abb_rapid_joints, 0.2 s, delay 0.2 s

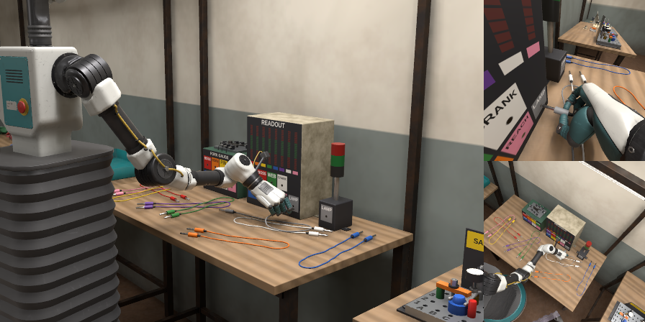R joints 24 15 57 -32 -65 120, 540 -489 876, 48 -12 -87, -24 -97 1, 2, tips 18 35 105, 18 58 107, 6 46 62, -10 44 55, -22 42 50. Torso joints 457. Base. Camera -968 -1415 1435, 79 58 -21, 59 -81 0
MoveAbsJ [24.0,14.8,56.7,-31.9,-64.7,119.6], vmax, fine, tool0;
g_MoveTo 2.2;
Set_thumb [18.0,34.6,105.4];
Set_index [18.4,57.9,107.4];
Set_middle [6.2,45.8,61.9];
Set_ring [-10.3,43.5,55.1];
Set_little [-22.3,42.4,50.2];
Set_torso [456.6];
Set_base [0.0,0.0,0.0];

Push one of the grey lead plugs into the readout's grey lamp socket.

MoveAbsJ [24.8,14.5,56.8,-32.0,-65.2,119.1], vmax, fine, tool0;
g_MoveTo 0.0;
Set_thumb [19.7,48.1,99.0];
Set_index [21.5,44.7,99.7];
Set_middle [6.2,44.8,62.9];
Set_ring [-10.5,43.4,55.3];
Set_little [-21.7,41.9,50.5];
Set_base [0.1,0.2,0.0];
